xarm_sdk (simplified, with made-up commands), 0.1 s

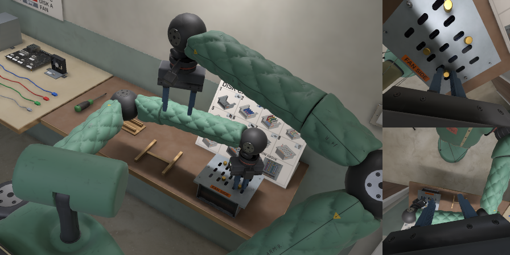R 430 -4 482, 0 0 -100, -47 88 0, 54. L 670 -158 96, 0 0 -100, 67 -74 0, 20. Base. Camera -243 -410 1034, 70 37 -61, 55 -82 13
right.set_servo_cartesian([429.9, -4.4, 482.0, -179.8, -0.2, -151.9])
right.set_gripper_position(419)
left.set_servo_cartesian([669.6, -158.0, 95.9, 180.0, 0.0, 42.4])
left.set_gripper_position(155)
base.move(0.0, 0.0, 0.0)

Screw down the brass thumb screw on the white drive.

right.set_servo_cartesian([429.8, -4.2, 482.2, -179.9, -0.1, -151.9])
left.set_servo_cartesian([669.5, -158.5, 96.2, 180.1, -0.1, 68.9])
